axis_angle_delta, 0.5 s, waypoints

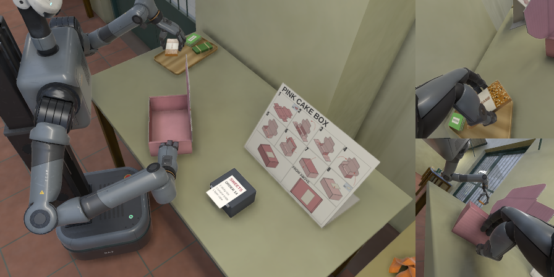R 372 -206 48, 14 60 -79, 18 77 62, 29, tips 17 24 123, 26 70 124, 6 70 125, -15 71 121. L 470 333 135, 0 0 -100, -97 23 0, 54, tips 17 -9 124, 27 -80 125, 6 -80 125, -15 -79 121. Base. Camera 366 -1006 1107, 12 62 -77, 98 -19 0

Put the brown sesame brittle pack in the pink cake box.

right position: 0.0 0.0 0.0; thumb: 0.0 0.0 0.0; index: 0.0 0.0 0.0; middle: 0.0 0.0 0.0; ring: 0.0 0.0 0.0
left position: -1.9 -7.6 4.0; rotation: 0.00 -0.01 -1.00 33.2; gripper: 4.1; thumb: 0.0 -0.5 0.0; index: 0.0 0.2 0.0; middle: 0.0 0.1 0.0; ring: 0.0 0.1 0.0
base: 0.0 0.0 0.0
